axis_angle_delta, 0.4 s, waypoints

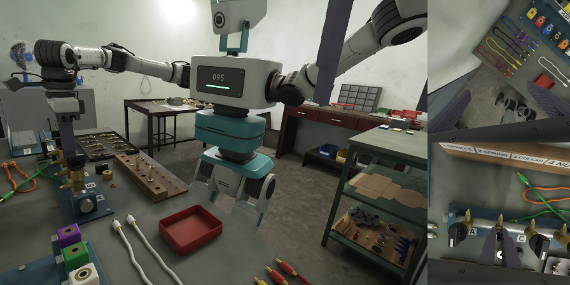R 590 -149 938, 0 0 -100, -22 -98 0, 12. L 464 464 1175, 0 0 -100, 59 -81 0, 128. Base. Camera 811 461 1195, -78 -54 -32, -59 81 8

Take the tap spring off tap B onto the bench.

right position: 0.0 0.0 1.2; rotation: -0.30 -0.84 -0.46 0.1; gripper: 0.0
left position: 0.0 0.0 0.0
